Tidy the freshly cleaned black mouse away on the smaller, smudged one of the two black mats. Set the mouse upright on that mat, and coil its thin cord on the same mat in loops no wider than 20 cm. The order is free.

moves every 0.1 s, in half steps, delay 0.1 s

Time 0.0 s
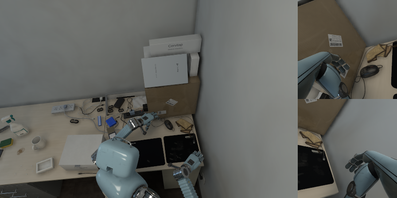C552 R544831370500600500566500575108t516523626i525655627m507655627r489656622l472656603e540807271 L477831451500600500433500425108t516477626i525345627m507345627r489344622l472344603e397835407

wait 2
Lr500512503l500503502
Lr499548501l502530515
Li501500500r500579478l507571508
Lr501576450l509588473
Lr501544452l505561449
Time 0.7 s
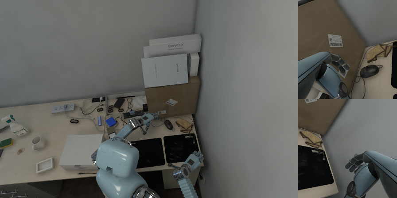C552 R544831370500600500566500575108t516523626i525655627m507655627r489656622l472656603e540807271 L477831451500600500433500425108t516477626i525345627m507345627r488409614l476396618e397835407

Lr502514471l502524457
Lr501502495l500503477
Lr501501497l501501492
Lt499493501i500492497m500493499
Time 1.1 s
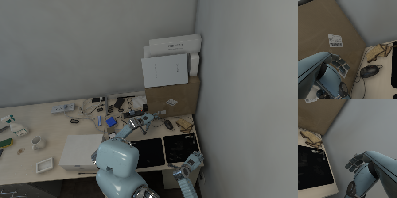C552 R544831370500600500566500575108t516523626i525655627m507655627r489656622l472656603e540807271 L477831451500600500433500425108t516477627i526345627m507345627r490436575l479439566e397835407

Lt497491502l501500498
Lt496483503m500494499
Lt496483502m500496500r500500499
Lt498483502
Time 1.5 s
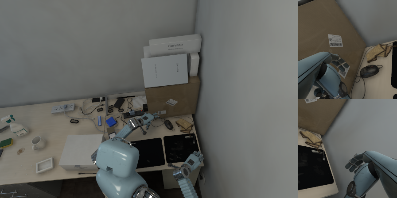C552 R544831370500600500566500575108t516523626i525655627m507655627r489656622l472656603e540807271 L477831451500600500433500425108t513465629i526337625m507338626r490437573l479439563e397835407

Lt500484501
Lt502484500
Lt502484499
Lt502484499
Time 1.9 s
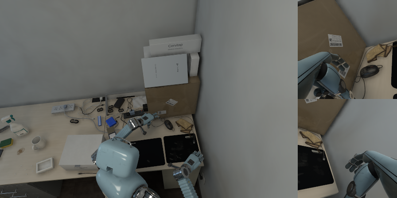C552 R544831370500600500566500575108t516523626i525655627m507655627r489656622l472656603e540807271 L477831451500600500433500425092t513445630i526337624m507336627r491437572l479439563e397835407

Lt503484498
Lt503484497
Lt502490498
Lt501494499
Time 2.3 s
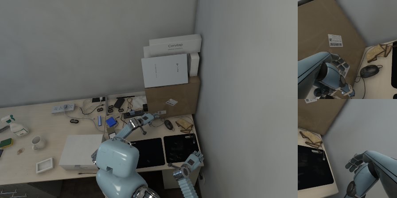C552 R544831370500600500566500575108t516523626i525655627m507655627r489656622l472656603e540807271 L477831451500600500433500425072t516425628i526337624m507336627r491437572l479439563e397835407

R499502498 L503500501t500499500
R499516494 L516508506502506499500
R501536488 L532518514501516497500t500502501
R502556480 L553528522502524495500t499500500
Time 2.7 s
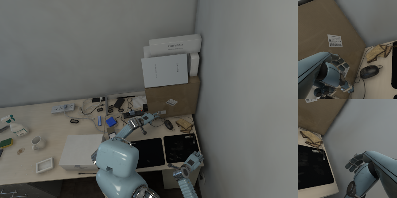C552 R544834369500600500566500575108t516523626i525655627m507655627r489656622l472656603e538808268 L480832452500600501431501428070t516423627i526337624m507336627r491437572l479439563e398834408

R502572471 L570534530504530494500t500499500
R502578460 L575542533504530494500t500497499
R503576451 L571546532506528493500t501499500
R503572446 L559550525504522494500t500502501
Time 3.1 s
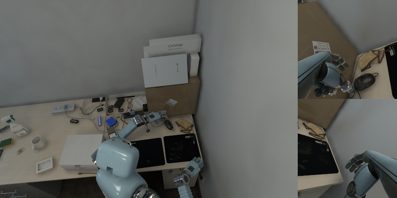C552 R545850361500600500566500575108t516523626i525655627m507655627r489656622l472656603e529810256 L495841459503600502417504445069t516422627i526337624m507336627r491437572l479439563e403832411

R502566445e459486441 L546548519503514497500t500504501
R504556448 L534546513503506497500t500502500
R503548453 L522538510t500502500
R501538462 L511522504t499502501
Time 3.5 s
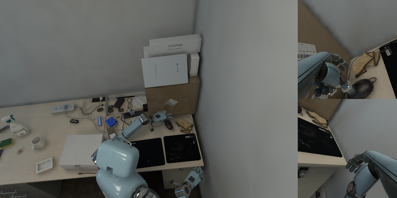C552 R546864350500600500566500575108t516523626i525655627m507655627r489656622l472656603e520808244 L505851463506600503412506453072t516425627i526337624m507336627r491437572l479439563e407833411

R501528471 Lt499505501
R500516485 Lt499503501
Lt500497499
R500500500 L498500501t500497499
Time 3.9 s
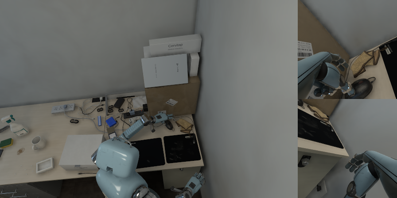C552 R546869345500600500566500575108t516523626i525655627m507655627r489656622l472656603e517807242 L506853463506600503412507452075t515428628i526337624m507336627r491437572l479439563e407833410

R500498500 Lt501497499
Lt500501500
L500500500t500504501
L499508503
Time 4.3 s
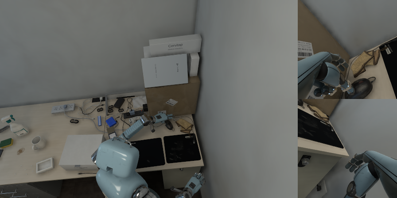C552 R546869345500600500566500575108t516523626i525655627m507655627r489656622l472656603e517807242 L505853463506600503412507452074t515427628i526337624m507336627r491437572l479439563e407833410

L496522511t500502500
L493536514t500499500
L493546514
L497548508t500499500
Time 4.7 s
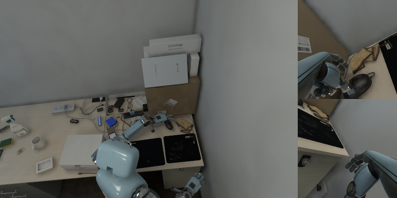C552 R546869345500600500566500575108t516523626i525655627m507655627r489656622l472656603e517807242 L504860466506600503412507452075t515428628i526337624m507336627r491437572l479439563e406834410

L499540503t500499500
L500528500
L500514500
Lt500497499
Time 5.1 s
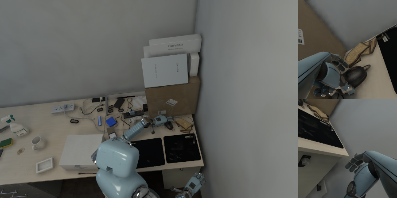C552 R546869345500600500566500575108t516523626i525655627m507655627r489656622l472656603e517807242 L504867466506600503412507452074t516427628i526337624m507336627r491437572l479439563e406835408

hold
hold
L502500499t500501500
L503504501
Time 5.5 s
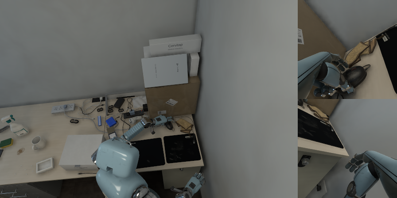C552 R546869345500600500566500575108t516523626i525655627m507655627r489656622l472656603e517807242 L505867466506600503412507452071t516424627i526337624m507336627r491437572l479439563e406835408

L503508503t500503501
L503510501
L500510500t500501500
L500512500t500498499
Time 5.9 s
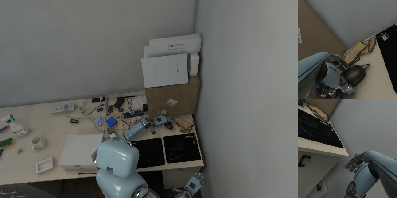C552 R546869345500600500566500575108t516523626i525655627m507655627r489656622l472656603e517807242 L505869467506600503412507452074t515427628i526337624m507336627r491437572l479439563e407835408

L500512500
L500512500t500502500
L500500500t499505501
hold
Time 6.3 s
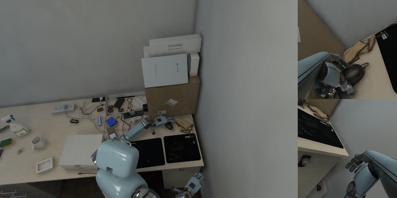C552 R546869345500600500566500575108t516523626i525655627m507655627r489656622l472656603e517807242 L505870467506600503412507452074t515427627i526337624m507336627r491437572l479439563e407835408

L498500501t500504501
Lt500503501
Lt501503501
hold
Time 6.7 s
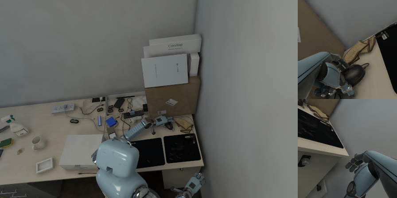C552 R546869345500600500566500575108t516523626i525655627m507655627r489656622l472656603e517807242 L505869467506600504412507452078t515431629i526337624m507336627r491437572l479439563e407835408

Lt501496499i499506502m500507502
Lt500494499i501509504m500509503
Lt499495499i503509504m501509503
Lt500486496i503509503m501509502
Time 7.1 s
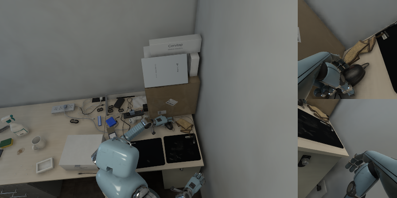C552 R546869345500600500566500575108t516523626i525655627m507655627r489656622l472656603e517807242 L505869467506600503412507452065t515426628i527345628m507344629r491437572l479439563e407835408

Lt500486495i502509503m501509502
Lt501486496i500509503m500509502
Lt502492497i499509502m500509501
Lt504494498i499509502m500509501
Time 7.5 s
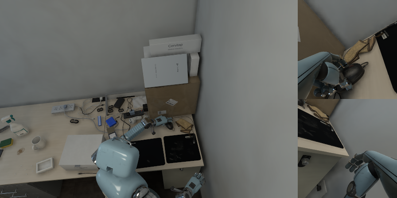C552 R546869345500600500566500575108t516523626i525655627m507655627r489656622l472656603e517807242 L505870467506600503412507452048t515416624i529352630m508351631r491437572l479439563e407835408

Lt505494498
Lt505494498
Lt503493498m500506501
Lt500492498m500505501
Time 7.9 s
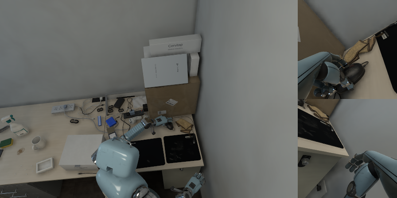C552 R546869345500600500566500575108t516523626i525655627m507655627r489656622l472656603e517807242 L505870467506600503412507452048t520418625i528354630m508353631r491437572l479439563e407835408

Lt496492497
L498492501
L493472503501498502500
L489448505
